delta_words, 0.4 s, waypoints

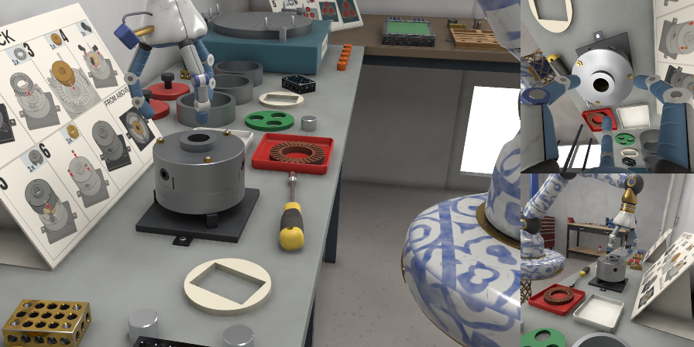R -105 257 773, 11 99 -2, -51 7 85, 87, tips 0 -52 147, 44 26 146, -45 25 146. Base. Camera 426, 0 42 91, 100 0 0

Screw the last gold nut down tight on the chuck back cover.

R right 35 up 20 near 8 tipnear 4 ccw 50 tipleft 3 open 55t500470500i526515501m474515501 B500500500
